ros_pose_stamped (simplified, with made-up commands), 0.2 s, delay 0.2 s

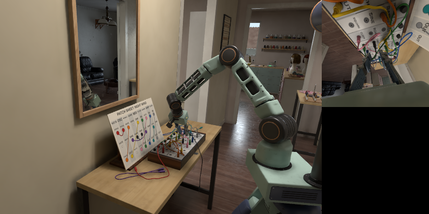R 391 -405 930, -22 -54 -81, 92 -39 0, 31. Base. Camera 430 883 1450, 8 -96 -28, -100 -9 3
pose: {position: {x: 0.3911, y: -0.4051, z: 0.9303}, orientation: {x: 0.793, y: 0.527, z: -0.255, w: 0.170}}
gripper: {position: 0.0309}
base: {forward: 0.0000, left: 0.0000, turn_left: 0.000}

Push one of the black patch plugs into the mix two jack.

pose: {position: {x: 0.3741, y: -0.3866, z: 0.9825}, orientation: {x: 0.751, y: 0.599, z: -0.216, w: 0.174}}
gripper: {position: 0.0304}
base: {forward: 0.0002, left: 0.0001, turn_left: 0.000}
